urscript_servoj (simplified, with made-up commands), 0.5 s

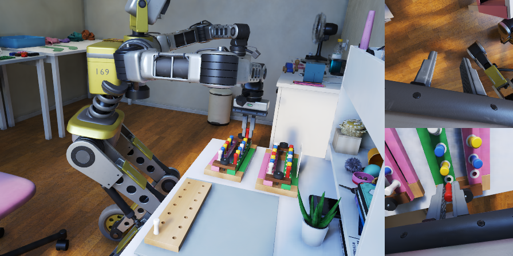R joints 98 41 -103 106 -87 81 -4, 431 -156 74, 0 0 -100, -92 38 0, 11. L joints 105 37 -92 104 104 -94 -168, 418 127 182, 0 0 -100, -83 -56 0, 39. Torso joints 227. Base. Camera 199 -1128 448, 4 94 -35, 100 -2 5
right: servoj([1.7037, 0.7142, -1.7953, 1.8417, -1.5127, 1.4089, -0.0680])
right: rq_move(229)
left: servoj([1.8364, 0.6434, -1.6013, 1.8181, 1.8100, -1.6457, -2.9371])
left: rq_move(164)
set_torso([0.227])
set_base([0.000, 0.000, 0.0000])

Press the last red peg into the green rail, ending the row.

right: servoj([1.6629, 0.7104, -1.8152, 1.8353, -1.5527, 1.3727, -0.0649])
right: rq_move(254)
left: servoj([1.8359, 0.6430, -1.6016, 1.8171, 1.8099, -1.6457, -2.9377])
set_base([0.000, 0.000, 0.0002])
